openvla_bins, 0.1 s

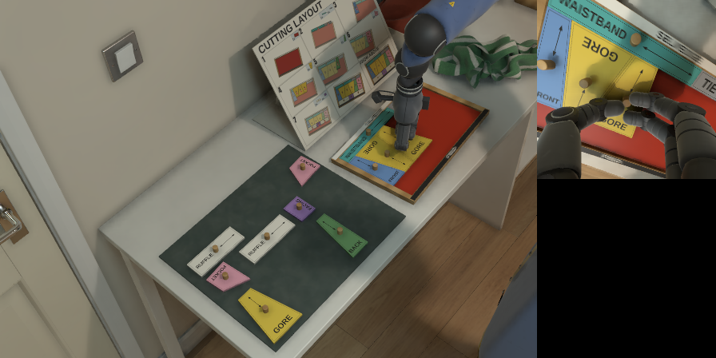R 343 -101 1755, 9 61 79, 26 -77 58, 2, tips 0 -15 159, 15 13 161, -15 6 158. Camera 1313, -9 -65 -76

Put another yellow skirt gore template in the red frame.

128 128 128 128 128 128 0 128 126 129 128 131 129 128 128 128
